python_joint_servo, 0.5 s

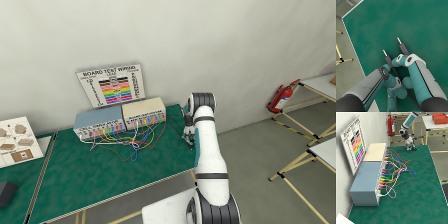R joints 19 62 81 -14 65 -18, 512 -212 865, -49 -7 -87, 86 12 -50, 39, tips 0 28 100, 11 -2 144, 16 22 109, -16 22 108, -12 -2 143. Torso joints 780. Base. Camera 22 159 1731, 69 -24 -68, -32 -95 0
arm.servo_j([0.327, 1.074, 1.411, -0.249, 1.142, -0.311])
arm.gripper.move(0.039)
arm.move_thumb(0.000, 0.028, 0.100)
arm.move_index(0.011, -0.002, 0.144)
arm.move_middle(0.016, 0.022, 0.109)
arm.move_ring(-0.016, 0.022, 0.108)
arm.move_little(-0.012, -0.002, 0.143)
torso.move(0.780)
base.move(0.000, 0.000, 0.000)

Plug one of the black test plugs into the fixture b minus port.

arm.servo_j([0.327, 0.959, 1.466, -0.242, 1.200, -0.326])
arm.move_thumb(0.000, 0.029, 0.100)
arm.move_index(-0.001, -0.001, 0.136)
arm.move_little(0.001, -0.001, 0.136)
